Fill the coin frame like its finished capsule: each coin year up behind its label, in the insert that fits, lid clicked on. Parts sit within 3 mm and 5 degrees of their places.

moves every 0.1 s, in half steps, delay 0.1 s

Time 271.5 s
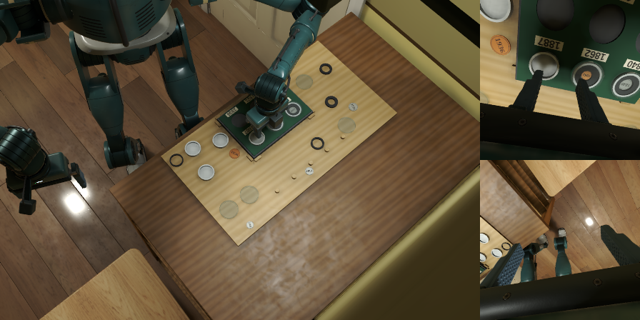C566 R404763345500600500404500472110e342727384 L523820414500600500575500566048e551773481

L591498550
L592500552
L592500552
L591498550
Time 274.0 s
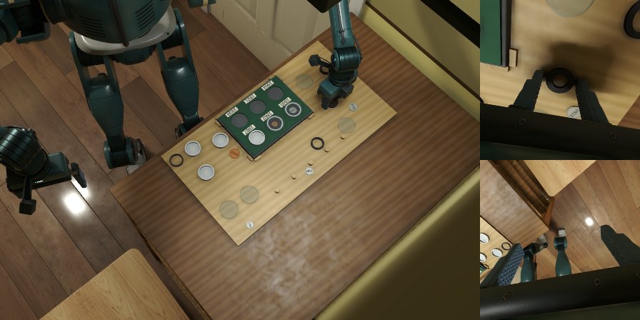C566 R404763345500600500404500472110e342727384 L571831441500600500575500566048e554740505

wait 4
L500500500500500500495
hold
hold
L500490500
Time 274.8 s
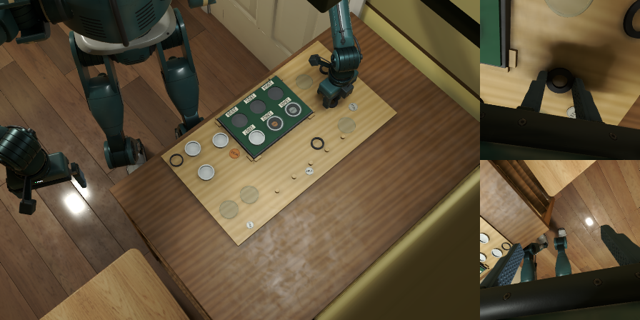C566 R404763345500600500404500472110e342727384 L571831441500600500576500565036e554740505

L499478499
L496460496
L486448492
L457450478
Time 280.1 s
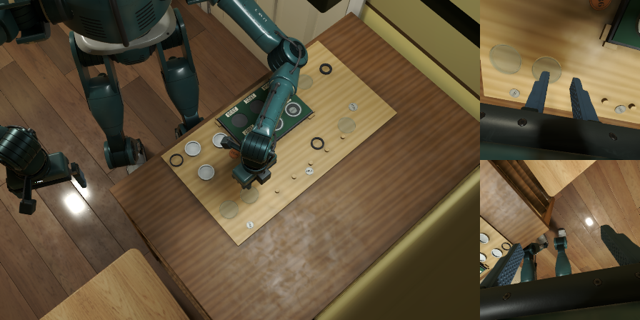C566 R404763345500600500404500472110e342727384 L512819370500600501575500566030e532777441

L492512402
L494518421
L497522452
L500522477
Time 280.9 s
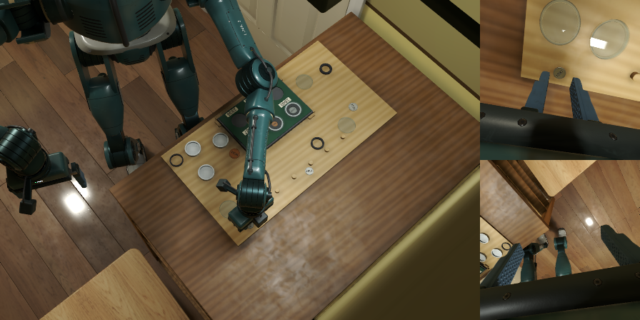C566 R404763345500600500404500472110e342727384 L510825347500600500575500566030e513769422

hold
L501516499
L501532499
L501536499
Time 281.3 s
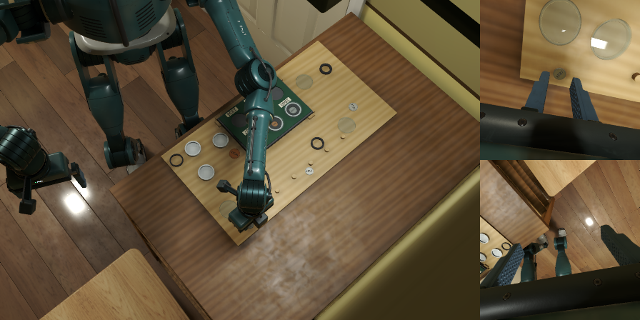C566 R404763345500600500404500472110e342727384 L510827346500600500575500566030e513770422

L501528499
L500516500
L500508500
hold
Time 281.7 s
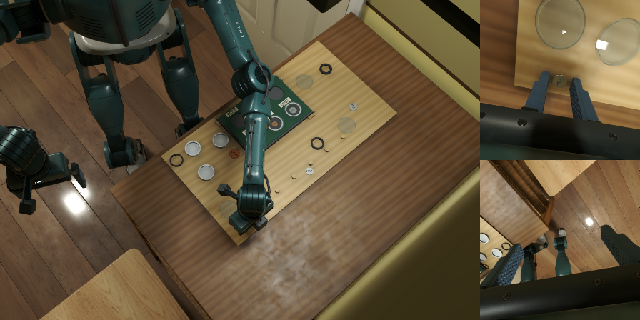C566 R404763345500600500404500472110e342727384 L510832346500600500575500566030e511771421

hold
hold
L500502500500500500486
hold
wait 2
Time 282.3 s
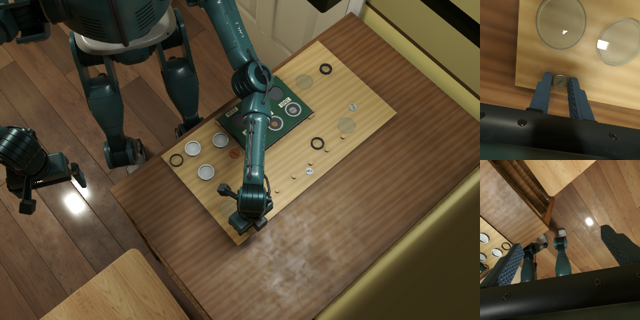C566 R404763345500600500404500472110e342727384 L510832346500600500575500566020e511771421

hold
hold
L500490500
L500476503500498500500
L500454508500486500500
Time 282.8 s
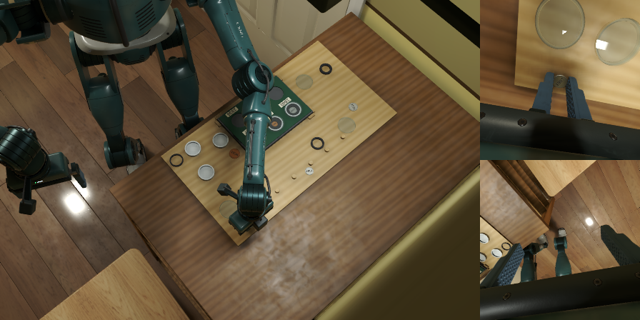C566 R404763345500600500404500472110e342727384 L510831346500600500575500566019e511771421

L503442523500470500500
L506450548500452500500
L508470572500438500500
L508488586500430500500
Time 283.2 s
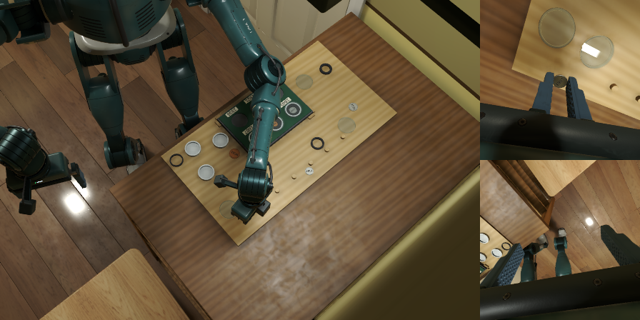C566 R404763345500600500404500472110e342727384 L510820354500600500556500583019e519772426

L508496589501428501500
L508500589501428501500e549530570
L508500589501428501500e556510572
L509502590501428501500e560494573
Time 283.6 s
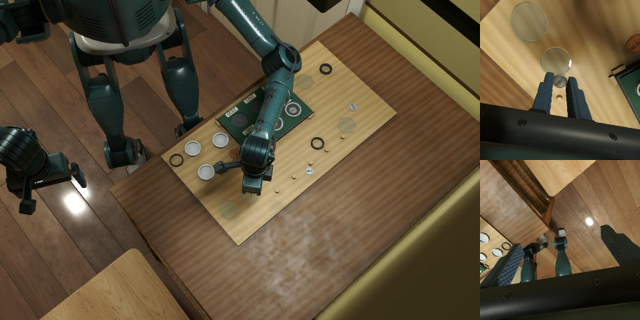C566 R404763345500600500404500472110e342727384 L512819372500600499507501600019e530780441

L509504590501428501500e551496573
L508502592501428501500e546494576
L506502590501428501500e542488575
L506504585501428501500e534490573
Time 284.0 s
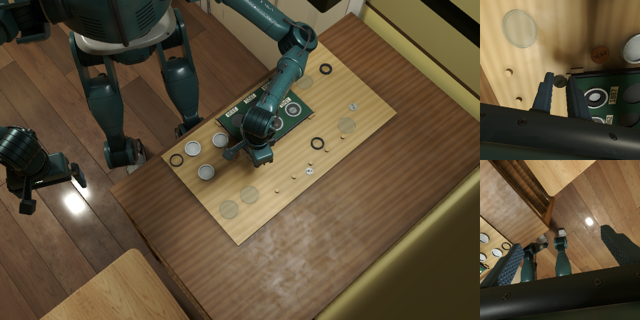C566 R404763345500600500404500472110e342727384 L514819391501600499457501590019e542779457

L508508578501428501500e527494569
L506510565501428501500
L505512549501430501500
L502514530500444500500
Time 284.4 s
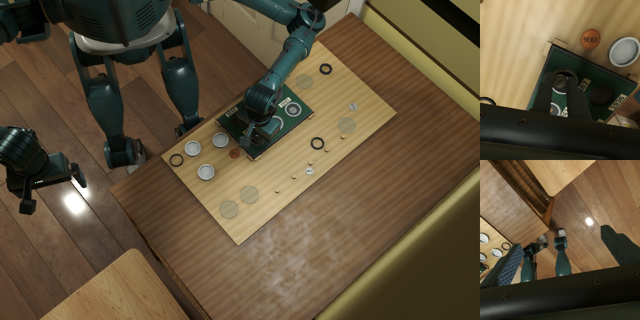C566 R404763345500600500404500472110e342727384 L515821406500600500418500557019e548778471

L500514514500458500500
L500508506501478501500
L501504501501492501500
hold
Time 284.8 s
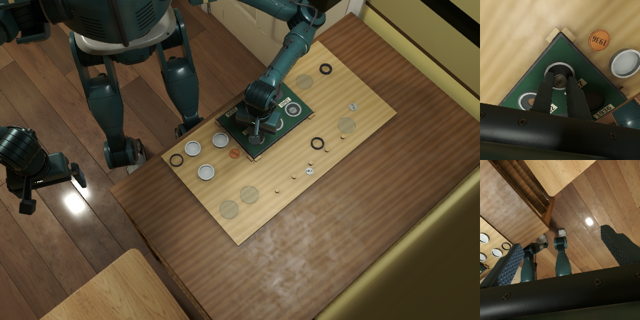C566 R404763345500600500404500472110e342727384 L515823409500600500406500534019e548778476

L500500500
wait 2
L500508500
L500514500
L499516501
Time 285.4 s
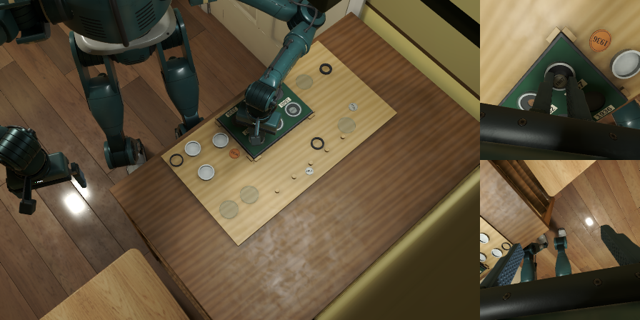C566 R404763345500600500404500472110e342727384 L515824409500600500406500534019e548779476

L499510499
hold
L500502500
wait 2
L500500500500500500506
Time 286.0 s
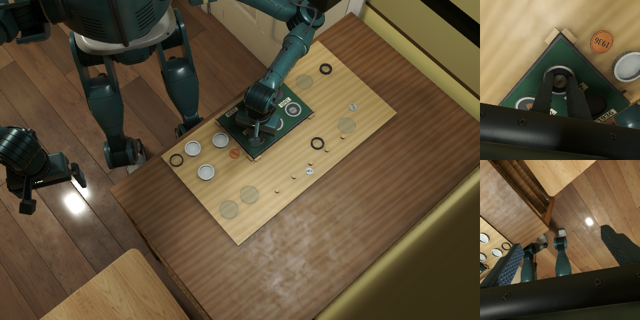C566 R404763345500600500404500472110e342727384 L515826409500600500406500534019e548779476

hold
hold
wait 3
L500492500
L500482497
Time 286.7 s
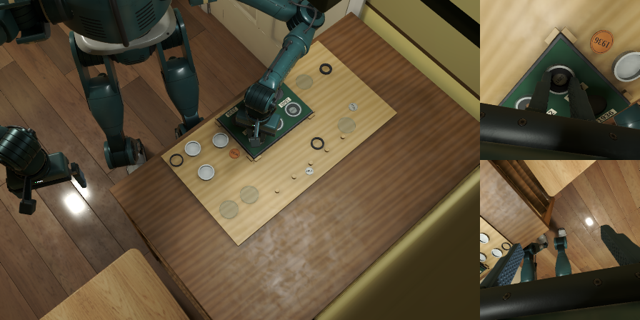C566 R404763345500600500404500472110e342727384 L515826409500600500406500534025e548779476

L498472484
L494470466500500500537
L491478438
L487490417e473504420
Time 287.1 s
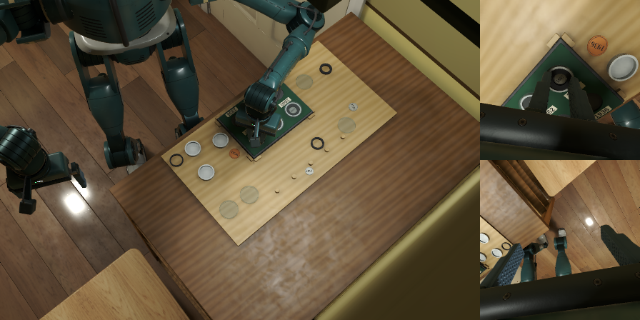C566 R404763345500600500404500472110e342727384 L514821406500600500406500534028e547779472

L485498404500498500500e471492413
L488500401
L487502403
L487506405
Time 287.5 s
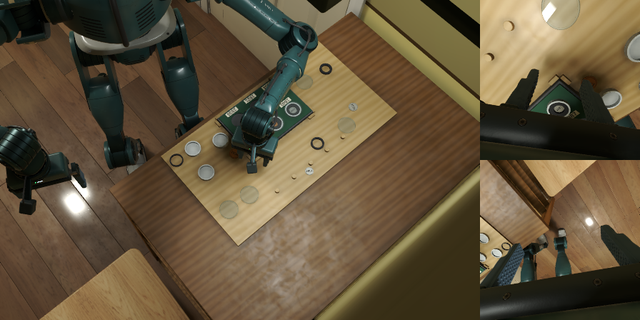C566 R404763345500600500404500472110e342727384 L512820387500600501406499533062e541779454

L488514421
L491520441499498499500
L496522465
L500518483
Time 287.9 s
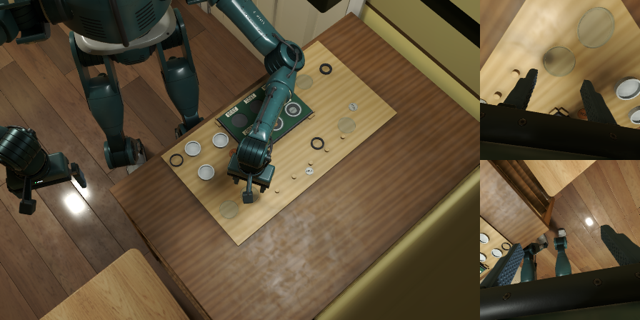C566 R404763345500600500404500472110e342727384 L510822370500600501406500533062e531778440

L500512494
hold
hold
hold
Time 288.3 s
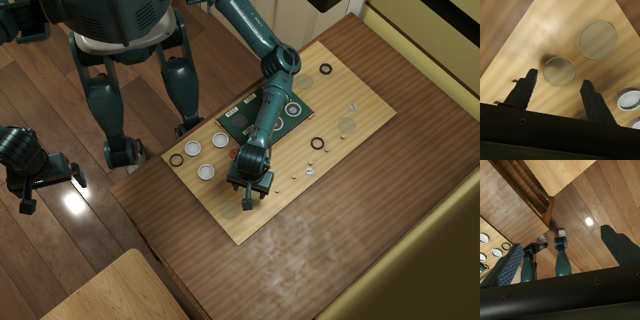C566 R404763345500600500404500472110e342727384 L509825368500600500405500533062e530779439

hold
L500514500
L500530500
L500534500
L500526500
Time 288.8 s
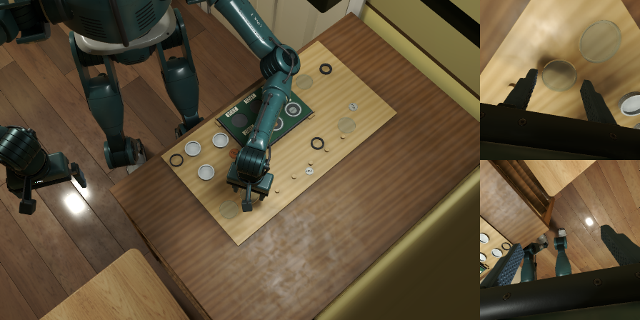C566 R404763345500600500404500472110e342727384 L509829368500600500405500533062e529780439

L500516500
hold
hold
L501500501500500500475
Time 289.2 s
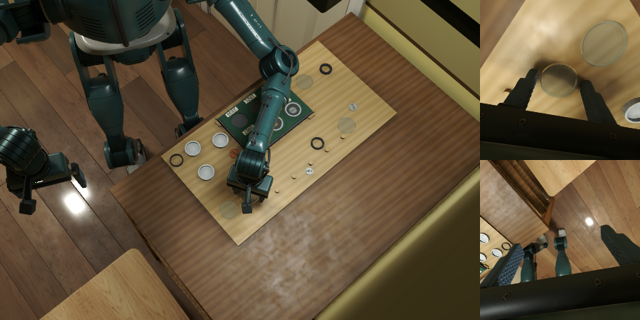C566 R404763345500600500404500472110e342727384 L509831368500600500405500533062e529781440

hold
hold
hold
hold
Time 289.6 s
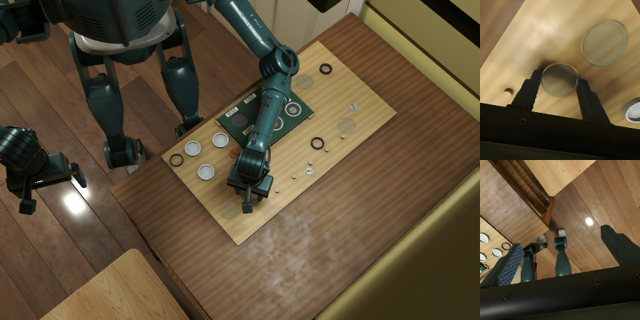C566 R404763345500600500404500472110e342727384 L509831368500600500405500533050e529781440

hold
L501490499
L500478500
L500460506
L502448518
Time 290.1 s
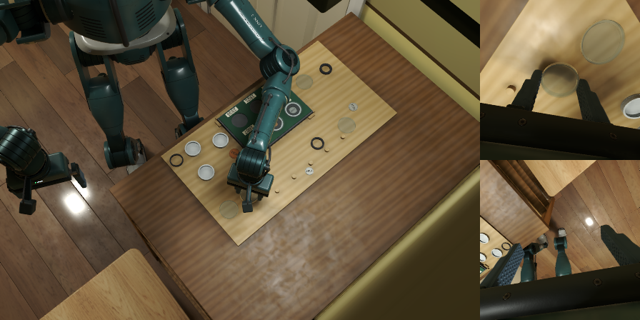C566 R404763345500600500404500472110e342727384 L510828368500600500405500533050e529781440

L506450548
L510462578
L513482597
L516494603e553496586
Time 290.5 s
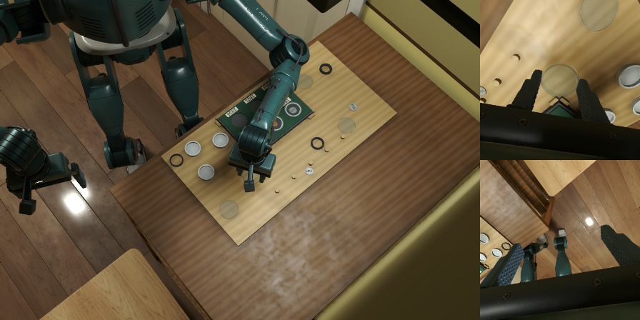C566 R404763345500600500404500472110e342727384 L511819379501600499405501533050e536779446

L516502606
L515506602
L512510588
L510514569
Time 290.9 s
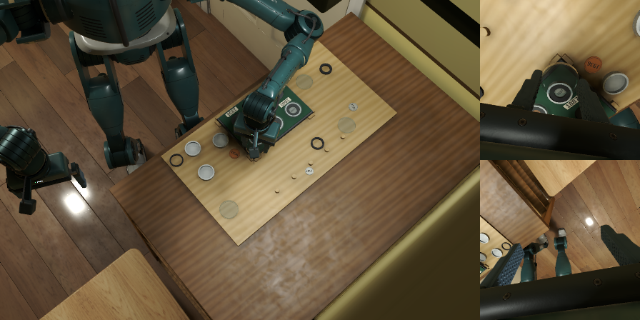C566 R404763345500600500404500472110e342727384 L514819401501600500405501533050e546778465

L506518545
L503516523
L500510508
hold
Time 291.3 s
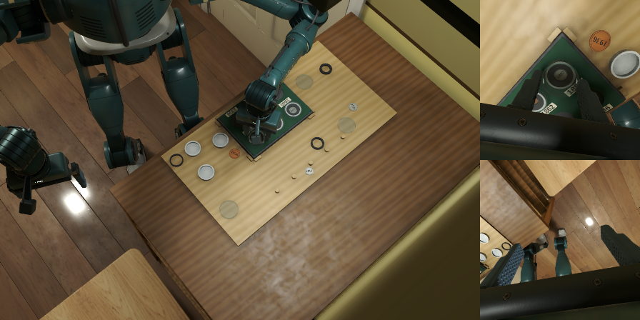C566 R404763345500600500404500472110e342727384 L515822409500600500405500533050e549776475

hold
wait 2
L503508500503500508500
L504514499504500516500
L504514499504500516500
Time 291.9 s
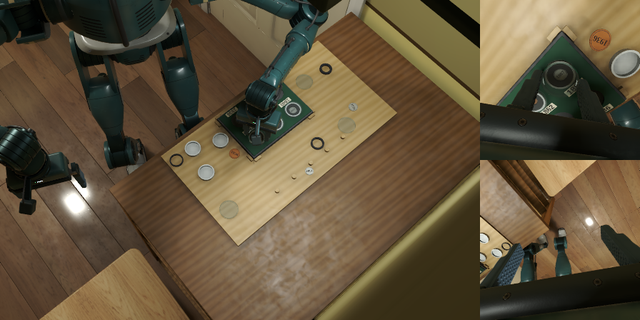C566 R404763345500600500404500472110e342727384 L515823409498600501406498533050e549776476

L500508500
L497504500
L494502500499500499500
L496504501496500490500
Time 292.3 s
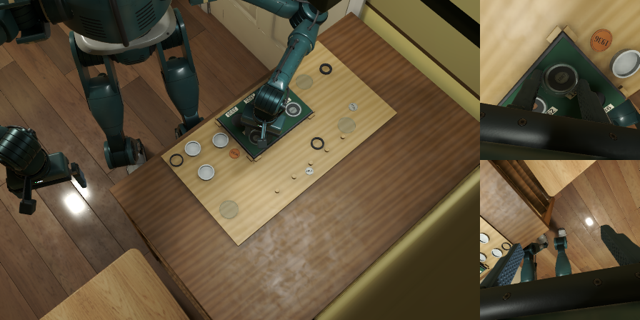C566 R404763345500600500404500472110e342727384 L515825409491600503406491532050e549776477

L499506501494500483500
L500504500496500487500
hold
hold
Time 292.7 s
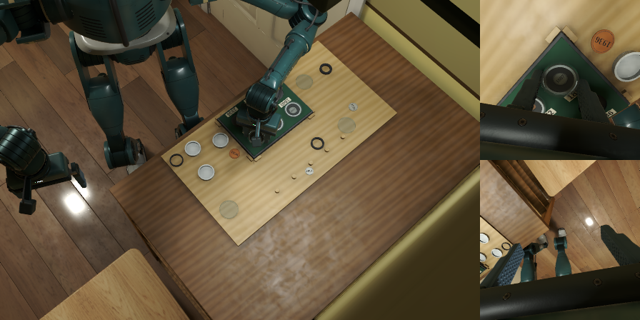C566 R404763345500600500404500472110e342727384 L515826409499600500405499533050e549777476

hold
L500506500
L500512500
L500514500
L500518500
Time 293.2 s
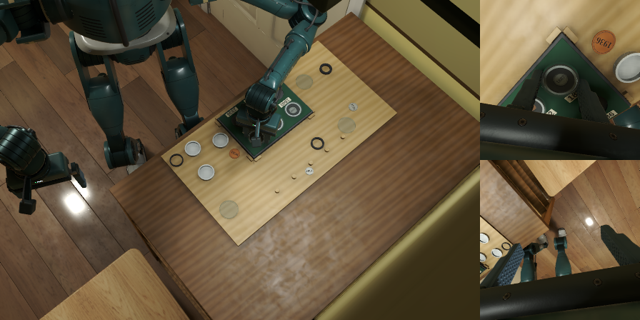C566 R404763345500600500404500472110e342727384 L515826409500600500405500533050e549777476

L500520500500500500500
L501522501
L500522500
hold
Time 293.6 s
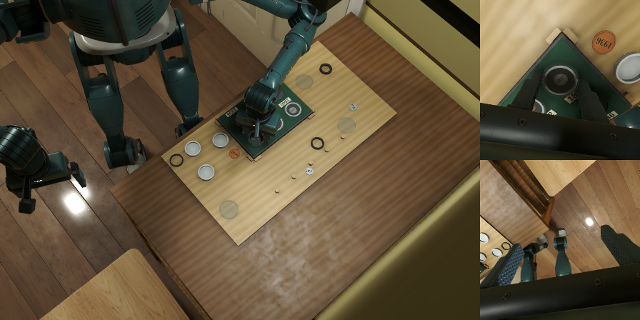C566 R404763345500600500404500472110e342727384 L515827409500600499406500533050e549777477

hold
L501512501
L501504501503500500510
L501502501503500500507
L500500500500500500500
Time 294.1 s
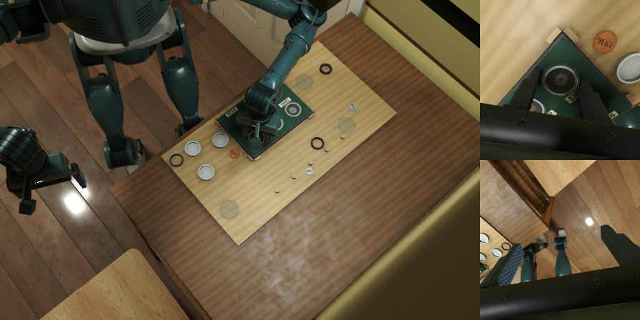C566 R404764345500600500404500472110e342727384 L515827409500600500406500533059e549777476

hold
hold
hold
L500488500
L494476500
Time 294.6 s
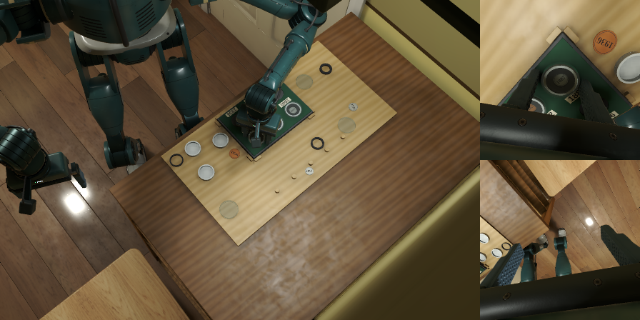C566 R404763345500600500404500472110e342727384 L515827409500600500406500533057e549777476

L477468500500498500500
L453466499500496500500
L424476498500494500500
L402492496500494500500e473524442
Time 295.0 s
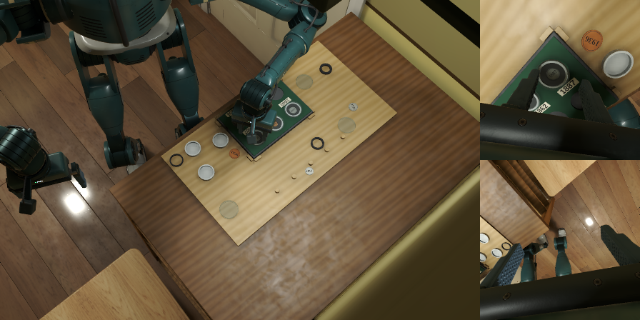C566 R404763345500600500404500472110e342727384 L510821409500600500405500531057e548777473

L404508498500492500500e473518442
L422518499500492500500e477510452
L455524500500494500500e487504473
L479522499500496500500e496500490
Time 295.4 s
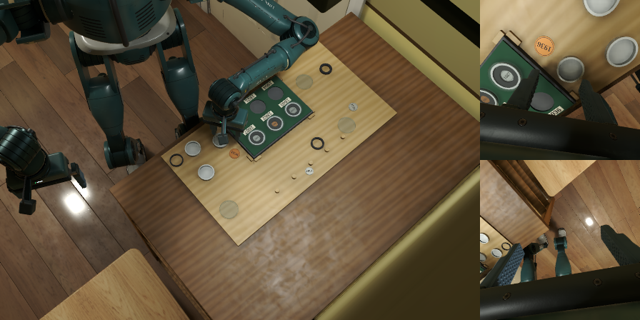C566 R404763345500600500404500472110e342727384 L492821409500600500403500526057e543781462

L493514499e501498499
hold
hold
hold
